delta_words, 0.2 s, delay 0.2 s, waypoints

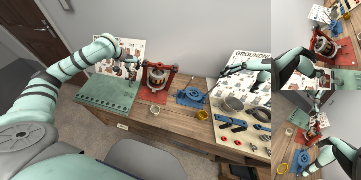R 361 275 216, 0 100 -1, -67 0 74, 81, tips 13 -10 103, 18 89 104, 3 90 105. L -29 351 391, -1 99 15, -91 5 -42, 33, tips 13 -16 104, 18 -62 105, 3 -62 105. Base. Head 18 46. Camera 568, -4 82 58, 100 5 0

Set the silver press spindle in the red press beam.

R right 0 tipaway 0t500500500i500500500 L left 19 down 51 away 22 tipnear 4 ccw 25 tipright 2t500498500i501501500m500500500 B500499500 E499500
